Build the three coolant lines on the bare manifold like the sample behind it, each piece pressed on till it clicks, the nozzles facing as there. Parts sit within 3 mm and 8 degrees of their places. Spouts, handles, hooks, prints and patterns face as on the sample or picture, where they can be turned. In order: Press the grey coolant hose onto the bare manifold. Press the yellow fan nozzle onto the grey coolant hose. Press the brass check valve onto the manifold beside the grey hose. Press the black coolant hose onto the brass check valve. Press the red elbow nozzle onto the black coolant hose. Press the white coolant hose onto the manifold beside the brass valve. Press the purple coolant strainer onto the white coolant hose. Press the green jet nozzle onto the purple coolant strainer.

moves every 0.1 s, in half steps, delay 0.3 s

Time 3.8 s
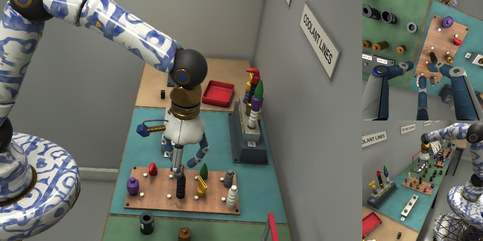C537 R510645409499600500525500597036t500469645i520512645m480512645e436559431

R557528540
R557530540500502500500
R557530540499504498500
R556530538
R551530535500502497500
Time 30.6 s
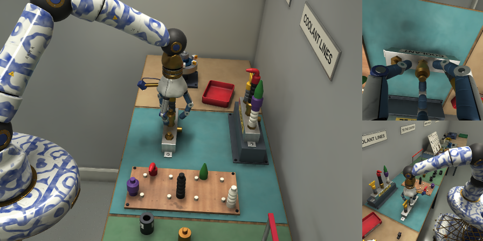C537 R500667486500600500540500592052t500466646i529517646m471517646e428572464

R511448427t500509498i490494497m510494497
R514458395t500495502i507504503m493504503e497466452
R515472376e501472452
R515486366e507476450
R516494364i503502500e514482452
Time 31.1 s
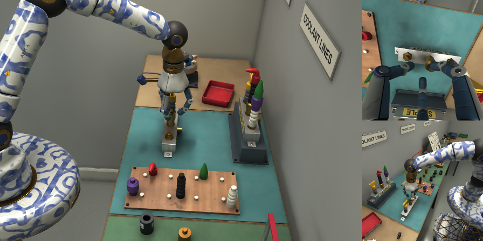C537 R501657475500600500540500592031t500474645i520511644m481511644e427565456

R517498365e519488456
R517502365e523494458
R516504371e526500461
R514506385e528504467
R509510418
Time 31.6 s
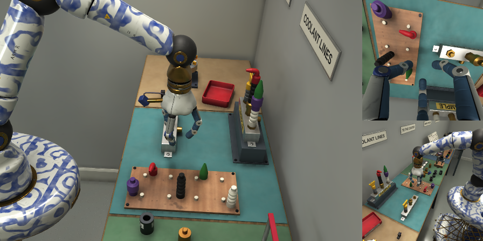C537 R505655440500600500540500592046t500468647i527516646m474516647e431561443

R505514454
R503514480
R501510494
hold
R500502500
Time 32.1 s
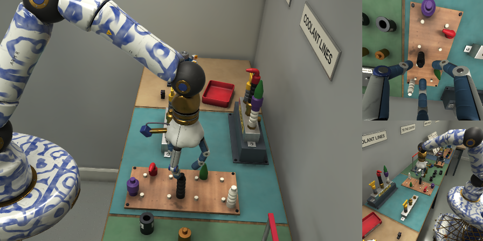C537 R508658418500600500540500592046t500468647i527516646m473516647e437562438

hold
hold
hold
R498520501t500503500i498499500m503498500
R498538501t500508500i493496500m508495500
